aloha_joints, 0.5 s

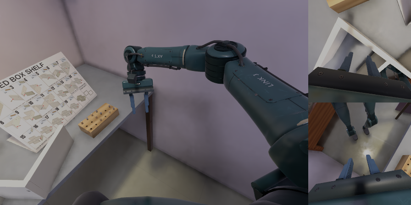R joints 90 19 -103 57 -63 97 -132, 503 -132 174, -45 10 -89, 20 98 1, 40. L joints 49 71 -47 84 -105 93 8, 447 505 156, 0 4 -100, 0 -100 -4, 40. Torso joints 404. Base. Head -22 42. Camera 107 -31 578, 69 -28 -67, -37 -93 0
[0.860, 1.235, -0.812, 1.459, -1.836, 1.622, 0.132, 0.36, 1.568, 0.339, -1.797, 0.996, -1.092, 1.695, -2.306, 0.36, 0.404, 0.000, 0.000, 0.000, -0.382, 0.733]

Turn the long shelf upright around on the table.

[0.839, 1.182, -0.777, 1.585, -1.866, 1.655, 0.950, 0.36, 1.568, 0.340, -1.797, 0.997, -1.092, 1.695, -2.305, 0.36, 0.404, 0.000, 0.000, 0.000, -0.382, 0.733]
